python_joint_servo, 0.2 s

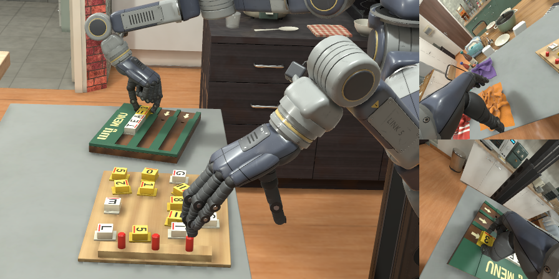R joints 34 78 -97 32 101 -112 -161, 491 -353 39, -1 1 -100, -94 33 2, 16, tips 16 25 124, 15 68 126, 6 45 63, -10 43 56, -22 42 50. L joints 81 68 -39 81 66 -96 -19, 428 548 249, 0 0 -100, -100 0 0, 96, tips 15 12 123, 21 -106 124, 4 -106 125, -13 -107 122, -28 -104 102. Torso joints 597. Base. Camera 596 1319 716, -15 -90 -41, -99 14 5
right.servo_j([0.599, 1.361, -1.690, 0.561, 1.768, -1.957, -2.811])
right.gripper.move(0.016)
right.move_thumb(0.016, 0.025, 0.124)
right.move_index(0.015, 0.068, 0.126)
right.move_middle(0.006, 0.045, 0.063)
right.move_ring(-0.010, 0.043, 0.056)
right.move_little(-0.022, 0.042, 0.050)
left.servo_j([1.420, 1.188, -0.682, 1.417, 1.152, -1.683, -0.338])
left.gripper.move(0.096)
left.move_thumb(0.015, 0.012, 0.123)
left.move_index(0.021, -0.106, 0.124)
left.move_middle(0.004, -0.106, 0.125)
left.move_ring(-0.013, -0.107, 0.122)
left.move_little(-0.028, -0.104, 0.102)
torso.move(0.597)
base.move(0.000, 0.000, 0.000)

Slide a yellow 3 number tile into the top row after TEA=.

right.servo_j([0.596, 1.362, -1.689, 0.556, 1.768, -1.959, -2.814])
right.gripper.move(0.021)
right.move_thumb(0.016, 0.021, 0.124)
right.move_index(0.015, 0.071, 0.126)
